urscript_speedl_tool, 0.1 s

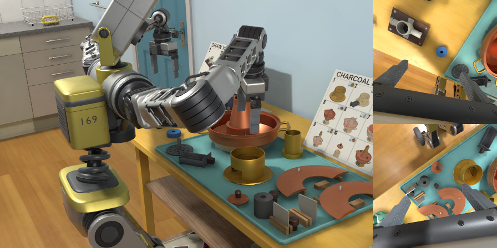R 131 430 1164, -4 99 16, -15 -16 98, 110. L -108 464 1801, 0 100 0, 68 0 -73, 110. Base. Camera 712, -2 35 94, 100 6 0

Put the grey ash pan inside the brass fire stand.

speedl(in_tool([-0.042, -0.004, 0.068, -0.48, 0.10, 0.63]), a=5) # right
rq_move(0) # right
speedl(in_tool([0.000, 0.000, 0.000, 0.00, 0.00, 0.00]), a=5) # left
rq_move(0) # left
set_base([0.000, 0.000, 0.00])
